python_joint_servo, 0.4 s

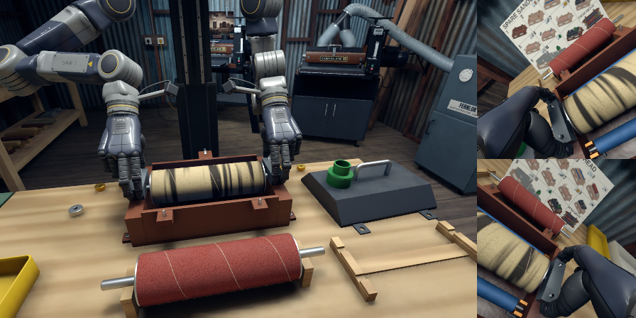R joints 56 58 -105 113 21 -74 66, 451 -145 97, 0 0 -100, 100 1 0, 81, tips 15 -1 124, 24 95 125, 6 95 125, -10 40 66, -22 39 60. L joints 41 6 -53 114 -3 -81 13, 449 155 98, 1 0 -100, -100 -1 -1, 81, tips 15 1 124, 24 -95 125, 6 -96 125, -10 -40 66, -22 -39 60. Torso joints 678. Base. Camera 931 -14 397, -86 16 -48, 18 98 0
right.servo_j([0.971, 1.004, -1.839, 1.973, 0.364, -1.283, 1.156])
right.gripper.move(0.081)
right.move_thumb(0.015, -0.001, 0.124)
right.move_index(0.024, 0.095, 0.125)
right.move_middle(0.006, 0.095, 0.125)
right.move_ring(-0.010, 0.040, 0.066)
right.move_little(-0.022, 0.039, 0.060)
left.servo_j([0.717, 0.102, -0.920, 1.989, -0.059, -1.413, 0.224])
left.gripper.move(0.081)
left.move_thumb(0.015, 0.001, 0.124)
left.move_index(0.024, -0.095, 0.125)
left.move_middle(0.006, -0.096, 0.125)
left.move_ring(-0.010, -0.040, 0.066)
left.move_little(-0.022, -0.039, 0.060)
torso.move(0.678)
base.move(0.000, 0.000, 0.000)

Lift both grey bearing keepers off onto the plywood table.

right.servo_j([0.970, 1.003, -1.839, 1.972, 0.366, -1.283, 1.156])
right.gripper.move(0.064)
right.move_thumb(0.016, 0.025, 0.124)
right.move_index(0.023, 0.084, 0.126)
right.move_middle(0.006, 0.085, 0.125)
right.move_ring(-0.010, 0.040, 0.063)
right.move_little(-0.020, 0.039, 0.056)
left.servo_j([0.716, 0.104, -0.920, 1.988, -0.059, -1.413, 0.225])
left.gripper.move(0.064)
left.move_thumb(0.015, -0.025, 0.124)
left.move_index(0.023, -0.084, 0.126)
left.move_middle(0.007, -0.084, 0.125)
left.move_ring(-0.010, -0.040, 0.063)
left.move_little(-0.021, -0.039, 0.057)
